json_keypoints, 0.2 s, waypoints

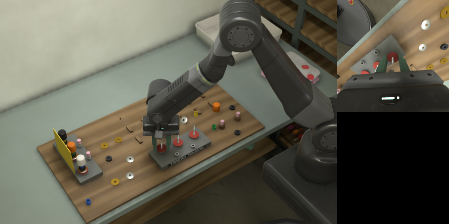R 409 345 846, 0 0 -100, 53 85 0, 31. Base. Camera -524 936 2091, 59 -39 -70, -55 -83 0
{"arm": {"points": [409.6, 345.0, 966.0, 395.8, 323.3, 846.0, 422.4, 366.4, 845.9]}, "base": [0.0, 0.0, 0.000]}

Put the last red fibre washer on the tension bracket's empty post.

{"arm": {"points": [409.5, 344.9, 953.1, 396.5, 324.4, 833.2, 421.9, 365.5, 833.1]}, "base": [0.0, -0.2, 0.000]}
